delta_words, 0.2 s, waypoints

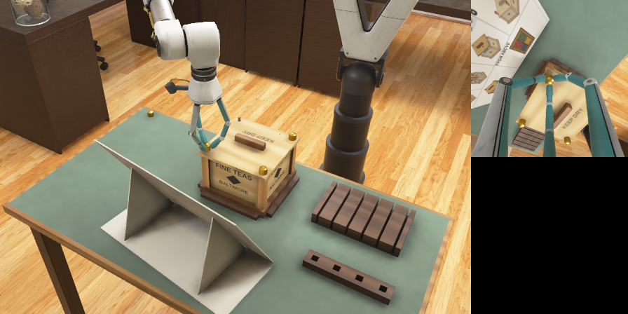R -72 726 960, 0 100 0, 52 0 86, 16, tips 0 -15 199, 13 8 199, -11 6 199. Base. Camera 1691, 0 62 78, 100 0 0

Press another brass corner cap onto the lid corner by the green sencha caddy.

R down 5 close 16t500513496i483490493m517490493 B500500500
